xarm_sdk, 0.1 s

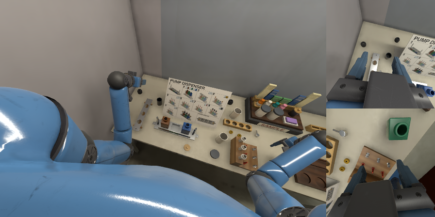R 441 -543 974, 0 0 -100, -78 -62 0, 76. L 542 313 1158, 71 3 -71, 4 -100 0, 61. Base. Head 18 58. Camera 96 21 1688, 50 16 -85, 31 -95 0
right.set_servo_cartesian([440.8, -543.4, 973.9, -180.0, 0.3, -51.4])
right.set_gripper_position(691)
left.set_servo_cartesian([542.1, 313.0, 1157.5, 179.7, -45.0, 2.5])
left.set_gripper_position(555)
base.move(0.0, 0.0, 0.0)
head.move(17.9, 58.3)

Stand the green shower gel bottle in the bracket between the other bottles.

right.set_servo_cartesian([438.5, -594.7, 967.6, -180.0, 0.3, -54.9])
base.move(0.1, -0.1, 0.0)
